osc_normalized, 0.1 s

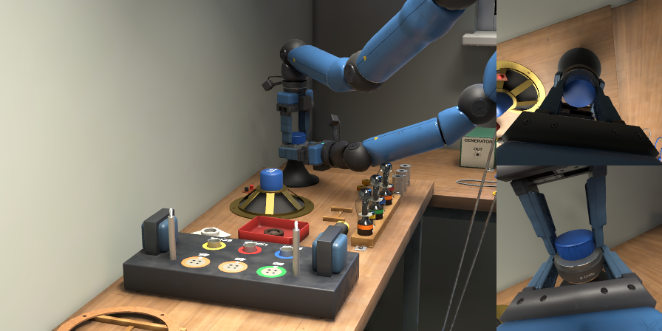R 683 88 88, 99 7 -9, 7 -100 0, 78. L 679 88 126, 0 0 -100, 7 -100 0, 55. Base. Camera -924 1567 643, 75 -61 -26, -64 -77 -2

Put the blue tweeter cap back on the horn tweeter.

[0.000, 0.000, 0.000, 0.000, 0.000, 0.000, -0.44, 0.000, 0.000, 0.000, 0.000, 0.000, 0.000, -0.49, 0.000, 0.000, 0.000]
